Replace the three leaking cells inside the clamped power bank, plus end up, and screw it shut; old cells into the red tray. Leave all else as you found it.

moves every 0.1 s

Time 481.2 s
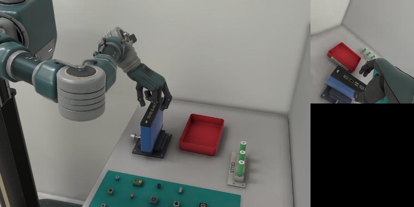C532 R500655488502600499597498475047t515516624i524577625m507578626r490541566l479540559e464598412

R498512501
R499506501
hold
hold
hold
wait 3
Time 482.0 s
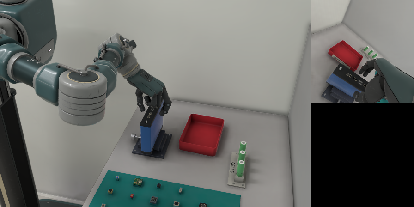C532 R500658488502600499597498475047t515516624i524577625m507578626r490541566l479540559e464600413

hold
Rt500506500i500495500m500494500
Rt500511500i500489500m500488500
Rt500505500i500494500m500494500
Rt501506499i499498500m500497499
Rt501511498i499496499m499495498r500500497l500500498
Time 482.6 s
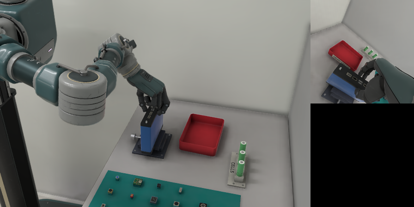C532 R500658488502600499597498475031t515524624i524570625m507570625r490541566l479540559e464600413

Rt502518496i499492498m499492497
R499499502r500500497l501500497
Ri499492498m500492497r500500497
R499495502l501501498
R499489501m500492498r500500497l500500498
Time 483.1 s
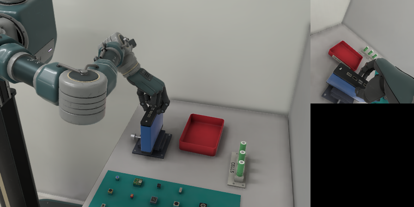C532 R500657488502600499597498475028t515526624i523569625m506569625r490541561l479540556e465600413

R499480501t501516496l500500498
R499471500r500500497l500500498
R505475496500504500500e498483498
R513491489500510500500r500501498l500501498
R519507484500515500500
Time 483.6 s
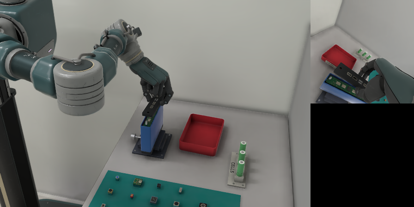C532 R504648484502600499594498466028t515527624i523569625m506569625r490541558l479541553e464594412

R522517482500517500500
R523521481500517500500r499501499l500501499
R523522481500517500500
R522522480500518500500
R522522481500518500500e503510505
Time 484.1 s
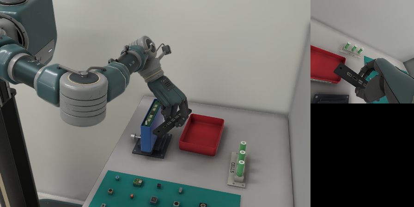C532 R516660473501600499578499437028t515527624i523569625m506569625r490542557l478542551e465601413

R523521481499517499500
R523521481499517499500
R523522481500518500500
R523521480500518500500
R523521480500517500500
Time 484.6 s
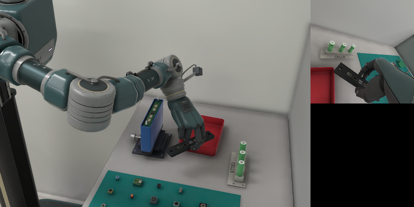C532 R529671462500600499554499416028t515527624i523569625m506569625r490542557l478542551e467607418

R522521481500517500500
R519523484500515499500e506512514
R513527489499511499500e505511513
R507527494499506499500
R502523498
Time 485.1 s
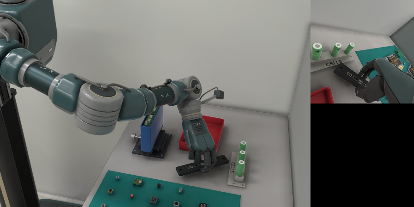C532 R537685455501600498535498406028t515527624i523569625m506569625r490542557l478542551e470614424

R500516501
R499511501500500500500
R499506501
R499502501
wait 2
R500500501t500508498i500496499m500496499
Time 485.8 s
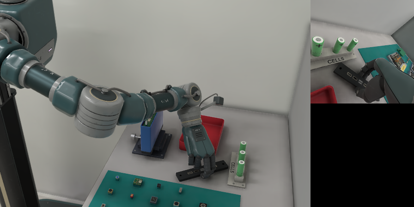C532 R537689455501600498535498406028t515527624i523569625m506569625r490542557l478542551e469617425

Rt501500500i500499500m500499500
Rt500499500i500501500m500501500
R498500502t500498500i500502500m500502500
Rt500498500i500502500m500502500
R499499501t500497500i500503500m500503500
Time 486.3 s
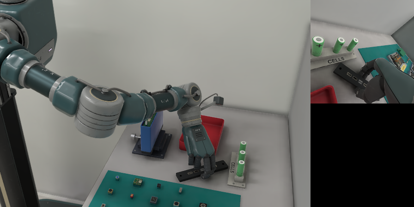C532 R537689455501600498535498406032t515525624i524571625m506571626r490542557l478542551e469618425

R499493501t500490500i500508500m500508499r500498502l500499501
R499485501t500488500i500506500r500498506l501498505
R498474502500499500500t500493500m500504500l500499504
R495466504500497500500t500498500l500499502
R488467511500491500500t500501500r500500502l500500502e497481488
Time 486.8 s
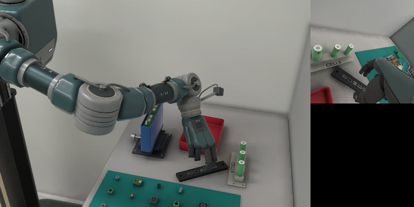C532 R536680456501600499537498407049t515515624i524578625m506578625r490540562l478540556e469613423

R481472517500486500500r500500502e496482487
R477476521500484500500e494485486
R476477521499483500500r500500502l500500502
R476477521499482500500r500500502
R475478521500482500500
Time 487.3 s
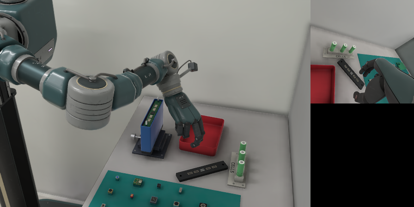C532 R525666466501600498563498422048t515515624i524578625m506578625r490540565l478540558e466605416

R476478522500483500500l501500501
R476478522500483500500
R476477522500483500500l501499501e497486495
R476477522500483501500e498483496
R476477521500483501500
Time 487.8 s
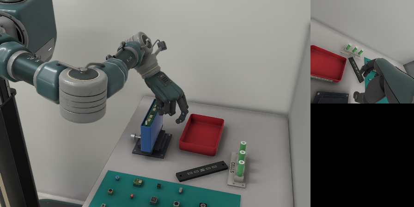C532 R512654477502600499584498446048t515515624i524578625m506578625r490540566l479539560e465598413

R476478521500482500500
R476479521500482500500
R477485521500484500500
R483507516500488500500
R490529510500493501500e501514500
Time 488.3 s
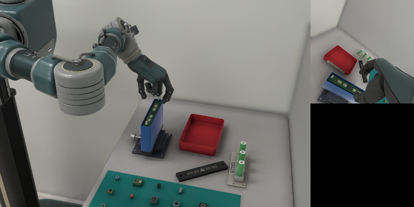C532 R501648487503600499596497473048t515515624i524578625m506578625r490540566l479539560e464595412

R496536505500497501500
R499529502
R499520501
R499512501
R499506501
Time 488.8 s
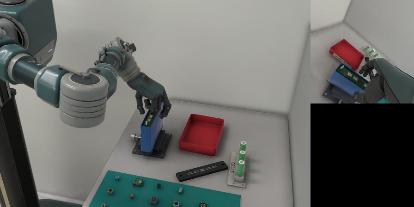C532 R500661488502600499597498475048t515515624i524578625m506578625r490540566l479539560e465602413

hold
hold
hold
Rt500506500i500495500m500494500
Rt500511500i500489500m500489500
Rt500512500i500489500m500488500
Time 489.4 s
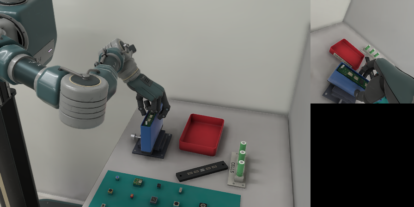C532 R500662488502600499597498475034t515522624i524571625m506571626r490540566l479539560e465602413

Rt501503500i500499500m500499500
Rt501506498i499499499m500498498r500501498l500500498
Rt501513496i499496498m500495497r500500497
Rt501515496i499493498m499493497l501500497
R498499502t501514497i500492499m499492498r500500497l501501497
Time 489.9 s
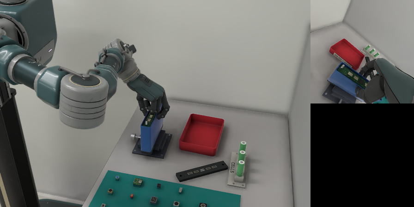C532 R500662488502600499597498475028t515527623i523569625m506569625r490540563l479539557e465602413

R498494502r500500497
R498488501r500500497l501500498
R499479501r500500497l500500498
R499469501e499481497
R499464501r500501497l500500498
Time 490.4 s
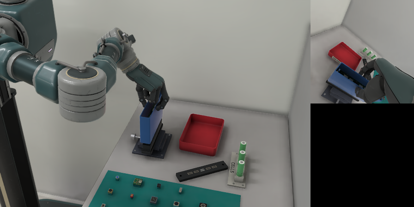C532 R500652488502600499597498475028t515526624i524568625m506568625r490540559l479540554e464598413

R499463502
R499464501l500501498
R499463501e497478498
R500463501r500501499e497478499
R500463501e496478498
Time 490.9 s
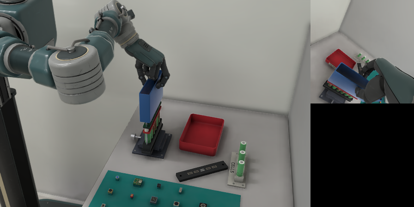C532 R500633488502600499597498475028t515526624i524568625m506568625r490541557l478541552e464587412

R501469498500504500500i499493498r500501499l500501499
R505480493500510500500
R508493488500514500500e499493501
R510504485500517500500m500493498r499501499e498491500
R511510485500518500500e498489500
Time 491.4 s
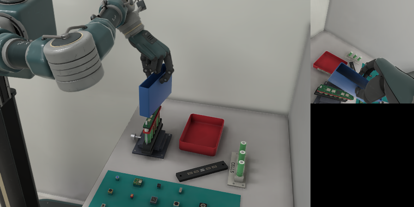C532 R504627482501600500589499454028t515526624i524568625m506568625r490542556l478542551e463580413

R510510485500518500500e499488504
R510510485499518500500e500489504
R510509484499518500500e500488505
R511509484500518500500e500491504
R511509485500518500500e501495503
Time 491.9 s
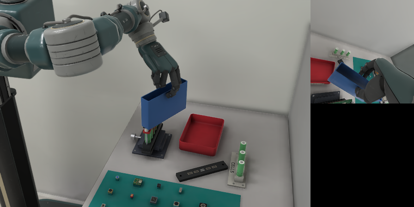C532 R510633473501600499569499427028t515526624i524568625m506568625r490543556l478542551e462574415

R510511485500518500500e502495505
R510511485499518500500e503496506
R510514485499517500500e505504505
R510520485500517500500e507514504
R509531487500515500500e508520503
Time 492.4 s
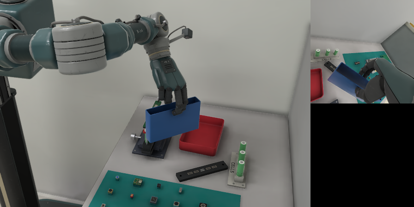C532 R516642464500600499542499409028t515526624i524568625m506568625r490543556l478542551e465575418

R506543492500510499500e509524504
R502548497500505499500e509527505
R500546500e507526504
R499538501e505522503
R499528501e504515504
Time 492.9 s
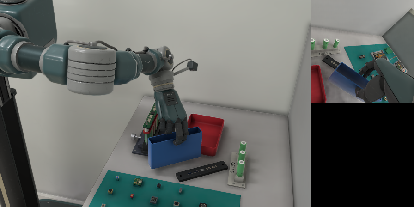C532 R517666462501600499535498406028t515526624i524568625m506568625r490543556l478542551e469588420

R499518501e503512503
R499510502e502509502
R499505501e501505501
R499502501e500502500
Re500501500
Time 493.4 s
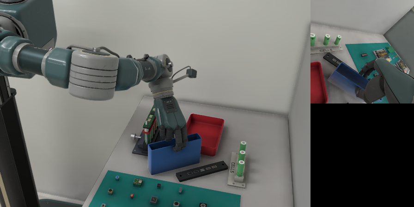C532 R517670462501600499536498407028t515526624i524568625m506568625r490543556l478542551e469591420

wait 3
R500500501t501511497i499495499m500495498
Rt500504499i500498499m500498499
Rt500499500i500501500m500501500
Rt500499500
R498500501t500498500i500502500m500502500
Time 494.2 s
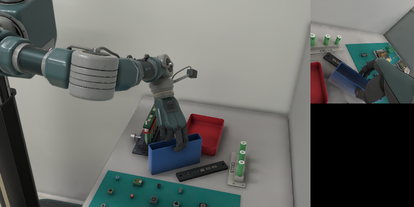C532 R517670462501600499536498407031t515524624i524570625m506570625r490543556l478542551e469592420

R498499501t500498500i500503500m500503500
R499492501t500494500i500506500m500506500r500499502l500499501
R499483502r501497503
R498472503500499500500r500498506l501498505
R496466505500496500500t500498500r500499504l501499504e495480496
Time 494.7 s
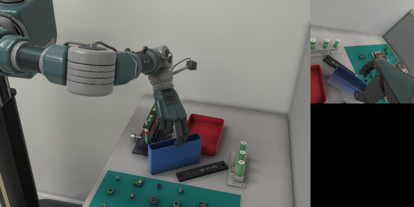C532 R517662463501600499537499407043t515518624i524576625m506576625r490540560l478540554e469588419

R493472510499490500500r500500503l501498504e496481498
R490484516499484500500r500501504l501499504e497487499
R488492519500482500500r500500504l500500504e497492498
R488493518500481500500r500501503e496493496
R488492518500481500500r500500502e496492496
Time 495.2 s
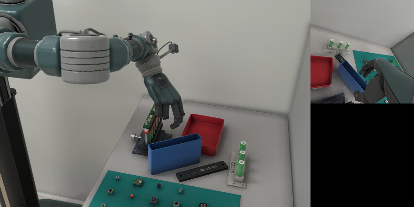C532 R511654471501600499563498422044t515518624i524576625m506576625r490541565l478539559e467581418

R488492518500482500500
R487493518500482500500
R488493518500481500500
R488493518500482500500
R488493519500482500500
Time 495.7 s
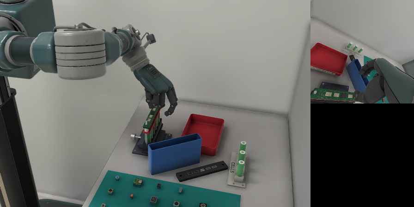C532 R505651480502600499585498448044t515518624i524576625m506576625r490540566l478539559e465578417

R488492519500481500500
R488494518500482500500e496493497
R489504516500484500500
R491515514500487500500
R495524508500492500500
